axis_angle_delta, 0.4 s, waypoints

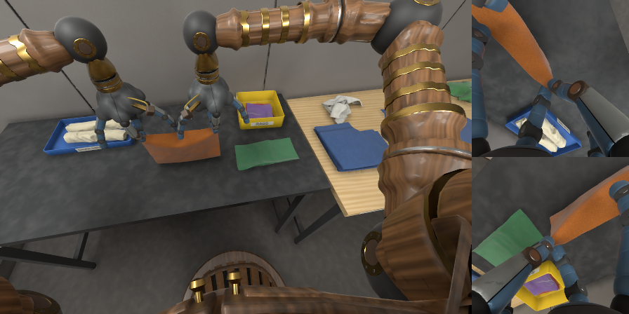R 559 -17 205, 1 0 -100, 99 15 1, 0, tips 0 -5 181, 115 0 177, 0 13 183, -115 0 177. L 563 224 205, 0 0 -100, -99 -16 0, 0, tips 0 7 180, 116 0 177, 1 -7 183, -115 0 177. Base. Head -10 54. Camera 110 -11 650, 58 -10 -81, -17 -99 0

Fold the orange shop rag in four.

right position: -3.9 0.0 -3.1; rotation: 0.50 0.81 0.30 0.2; thumb: 0.0 1.5 -0.8; index: 0.0 0.0 0.0; middle: 0.0 -2.4 -1.4; ring: 0.0 0.0 0.0
left position: -3.8 0.0 -3.1; rotation: -0.44 0.86 -0.25 0.2; thumb: 0.0 -1.4 -0.8; index: 0.1 0.0 -0.1; middle: -0.1 2.2 -1.3; ring: 0.0 0.0 0.0
base: 0.0 0.0 0.0
